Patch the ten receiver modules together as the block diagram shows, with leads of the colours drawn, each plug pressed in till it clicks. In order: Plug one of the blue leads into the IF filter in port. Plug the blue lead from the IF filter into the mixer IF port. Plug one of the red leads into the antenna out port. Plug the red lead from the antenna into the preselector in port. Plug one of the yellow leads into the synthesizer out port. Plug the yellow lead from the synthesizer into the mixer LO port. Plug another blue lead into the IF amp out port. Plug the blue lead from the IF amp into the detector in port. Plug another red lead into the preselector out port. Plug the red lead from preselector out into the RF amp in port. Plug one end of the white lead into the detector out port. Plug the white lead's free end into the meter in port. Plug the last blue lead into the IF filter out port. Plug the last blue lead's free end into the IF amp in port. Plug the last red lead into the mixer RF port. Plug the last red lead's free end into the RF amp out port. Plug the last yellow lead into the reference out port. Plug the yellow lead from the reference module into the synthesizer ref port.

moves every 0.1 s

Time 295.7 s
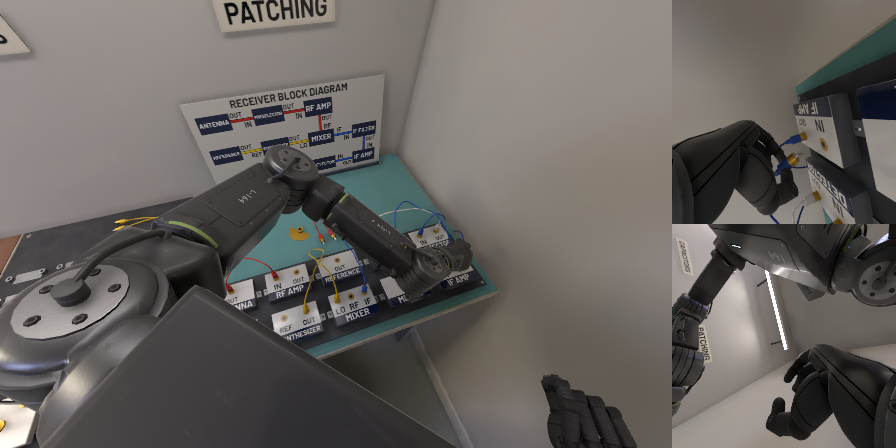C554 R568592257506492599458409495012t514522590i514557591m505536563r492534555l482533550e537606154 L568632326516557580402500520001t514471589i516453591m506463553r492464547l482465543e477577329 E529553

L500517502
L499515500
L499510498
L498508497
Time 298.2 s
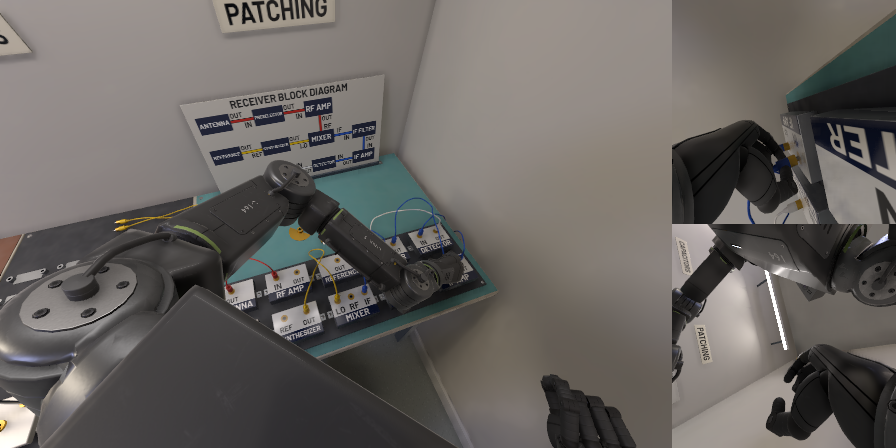C553 R568592257506492599458409495012t514522590i514557591m505536563r492534555l482533550e537606154 L565639322520557580402506520000t514468589i515451591m506463554r492464547l482465543e475584327 E529553

L497509499t505474479
L498509499t506475481i509531471
L497509499t506475478i508531473
L497507499
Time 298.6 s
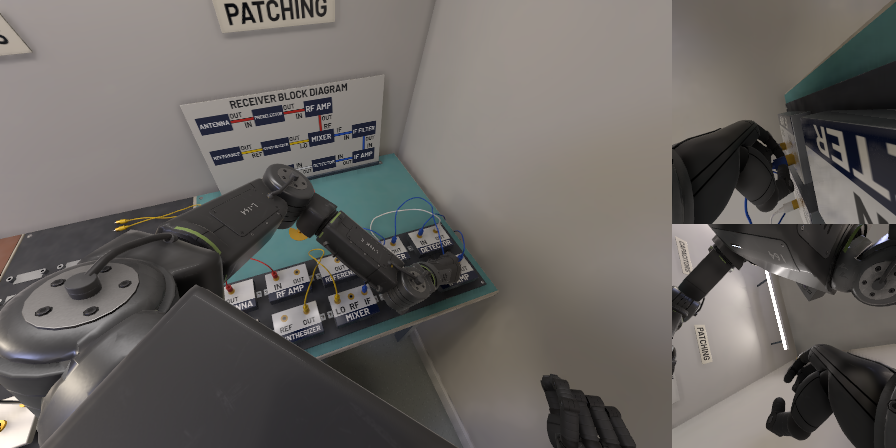C553 R568592257506492599458409495012t514522590i514557591m505536563r492534555l482533550e537606154 L565641322520557580402507520000t513466588i515449591m506463553r492464547l482465543e474585326 E529553

hold
L497505499
hold
hold
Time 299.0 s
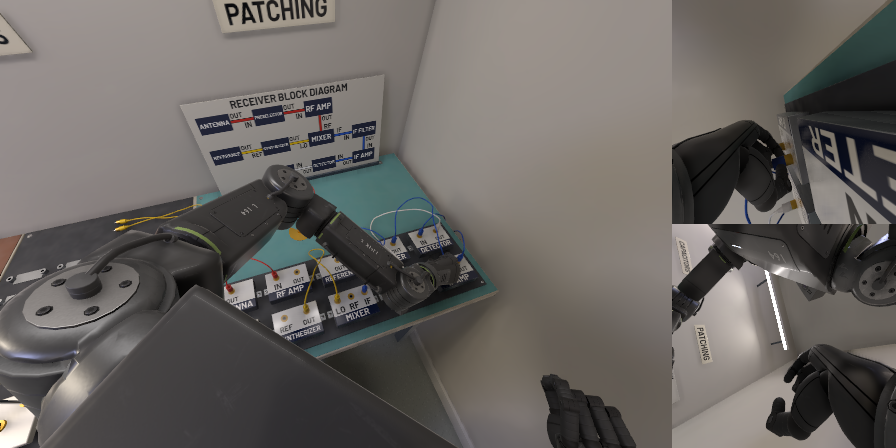C553 R568592257506492599458409495012t514522590i514557591m505536563r492534555l482533550e537606154 L565641322520557580402507520000t511464588i515447591m506463552r492464547l482465543e474586326 E529553

L499500500
L501497501t508477481i508532474
L501496501t507484489i506527482m500500502r500500501l500500501
Lt504498498i502511495m500501504r500502505l501501505
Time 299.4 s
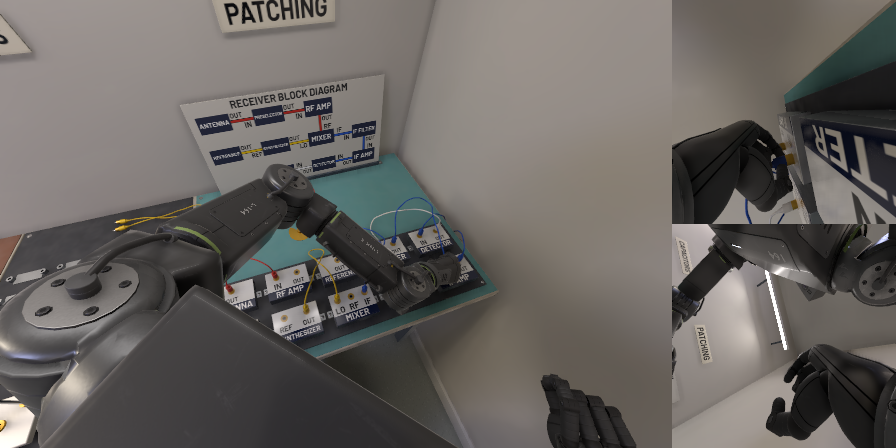C553 R568592257506492599458409495012t514522590i514557591m505536563r492534555l482533550e537606154 L565641322520557580402507520000t512465588i515448591m506463553r492464547l482465543e474585326 E529553

L500498501t502511502i500497500m500502507l500501504
Lt501512502i499494500m500501507r500501506l500502505
Lt501512502i499493500l500501503
Lt500505501m499499504r500500502
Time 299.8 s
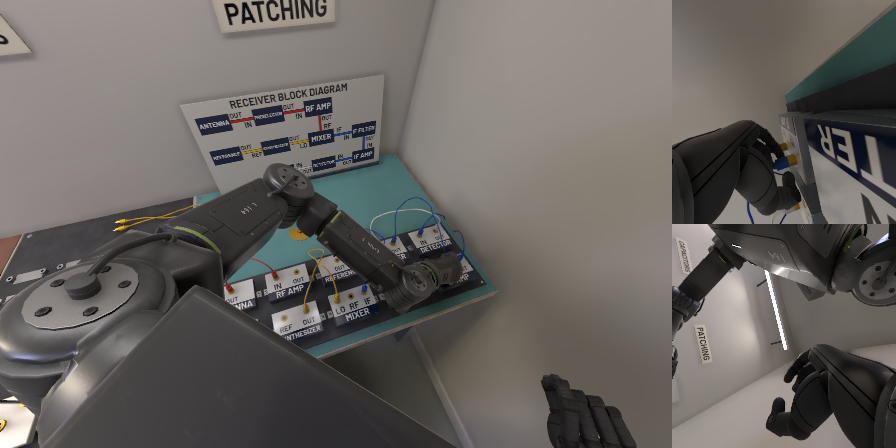C553 R568592257506492599458409495012t514522590i514557591m505536563r492534555l482533550e537606154 L565640322520557580402507520009t514476590i515445591m506464559r492466554l482467548e474585326 E529553

Li500499500r500500501l500500501
Lt500499500i500501500m500499504r500500501
L500500501m500499504
L499499500
L499496497m500498504
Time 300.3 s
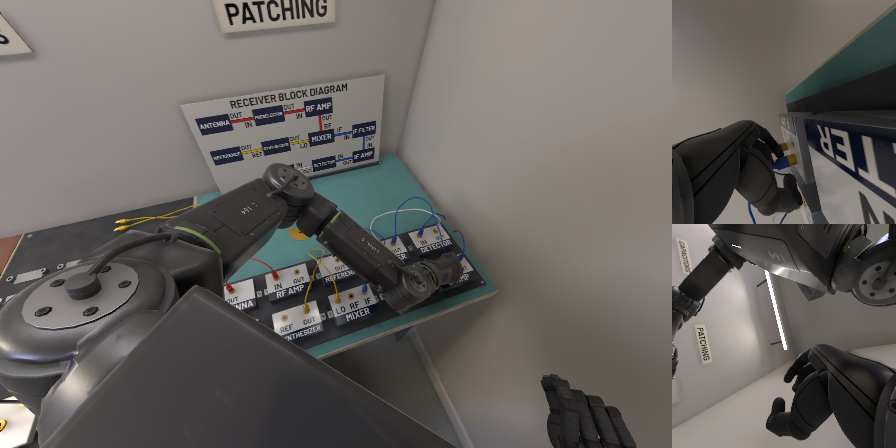C553 R568592257506492599458409495012t514522590i514557591m505536563r492534555l482533550e537606154 L565640322520557580402507520013t515479591i514443591m505464562r492466555l482467550e474585326 E529553

L498492495
L496483492498500500500m500499502
L493475491495499501500m500500499e496484508
L489464496488499504500e490471514
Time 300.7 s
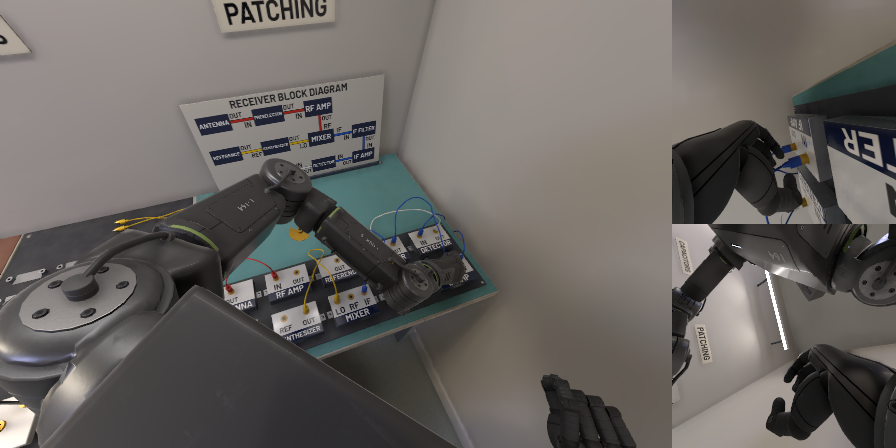C554 R568592257506492599458409495012t514522590i514557591m505536563r492534555l482533550e537606154 L564635320520559578402507520013t515478591i514443591m505463564r492466555l482467550e473583327 E529553

L485455504481498506500e484459518
L481448518473497507500m500501499e471448521
L477446529468496506500m500501499
L471449539468494500500
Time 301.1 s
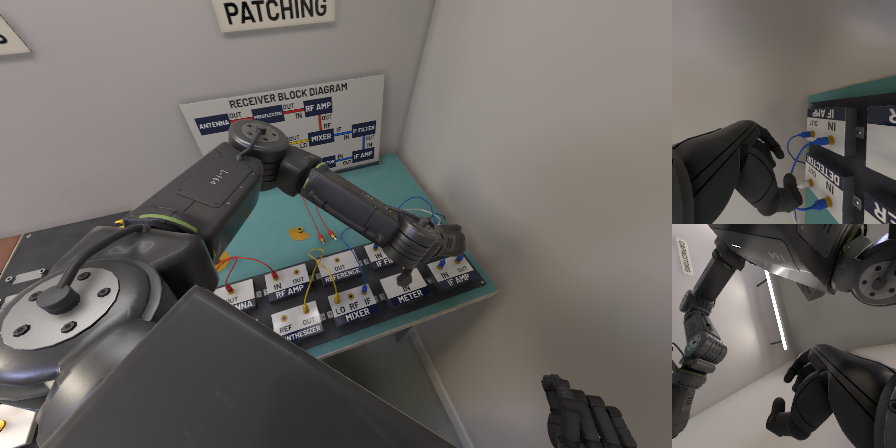C554 R568592257506492599458409495012t514522590i514557591m505536563r492534555l482533550e537606154 L557620325512581558401504514013t515478591i514443591m505463563r492466555l482467550e465568334 E529553

L464457545472491493500
L455469552477488488500
L448480558480486487500
L442489562478485490500e435484489
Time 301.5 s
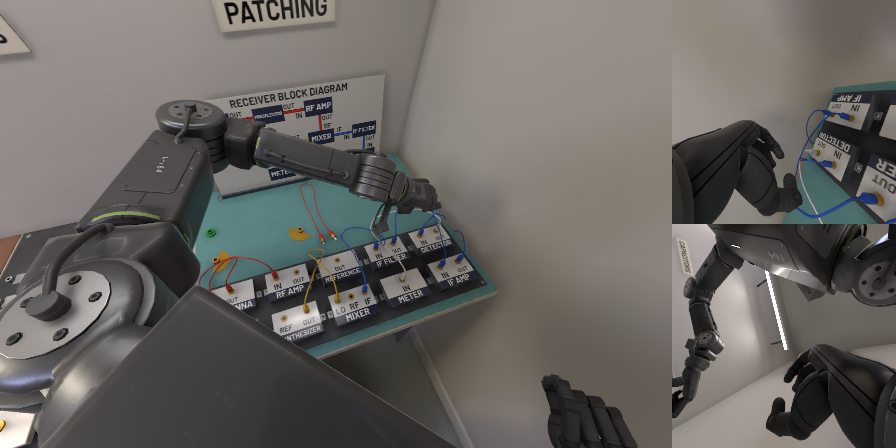C554 R568592257506492599458409495012t514522590i514557591m505536563r492534555l482533550e537606154 L546611339515591538401516501013t515478591i514443591m505464563r492466555l482467550e443560334 E529553

L441494563475485494500
L445495559474486496500
L453494552477488496500
L464496539483490496500
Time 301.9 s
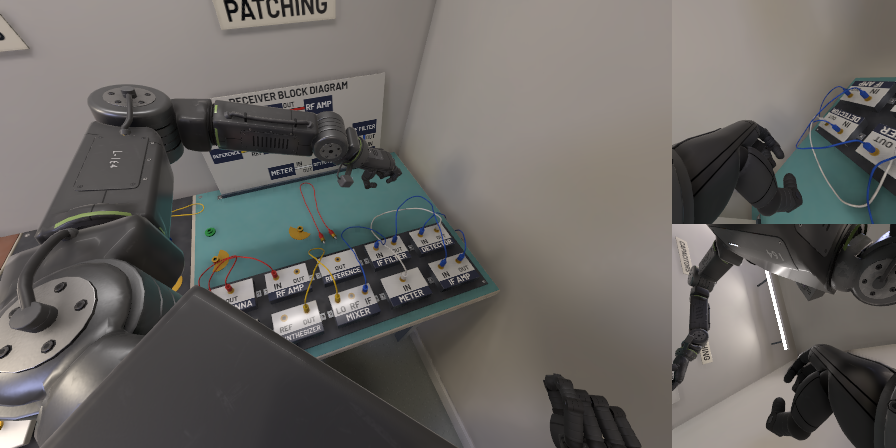C554 R568591257506492599458409495012t514522590i514557591m505536563r492534555l482533550e538605153 L526608360518598512404520479013t515478591i514443591m505464563r492466555l482467550e428553330 E529553

L474497527489493496500
L485499514
L492499506498498499500
hold
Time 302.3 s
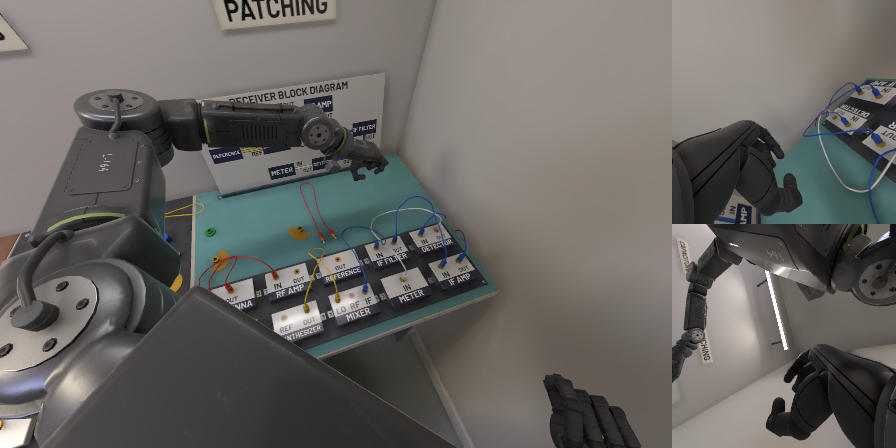C554 R568591257506492599458409495012t514522590i514557591m505536563r492534555l482533550e538605153 L521608365520598506406521473013t515478591i514443591m505464563r492466555l482467550e424553329 E529553

L500499499
hold
hold
B497497505
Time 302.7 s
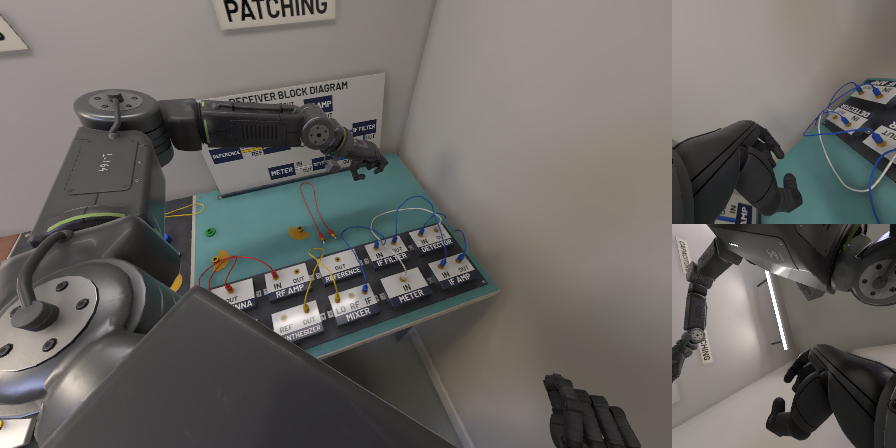C554 R568591257506492599458409495012t514522590i514557591m505536563r492534555l482533550e537605153 L521608365520598506406521472013t515478591i514443591m505464563r492466555l482467550e424553329 E529553

B490489519
B481478537
B475469552
B472465557
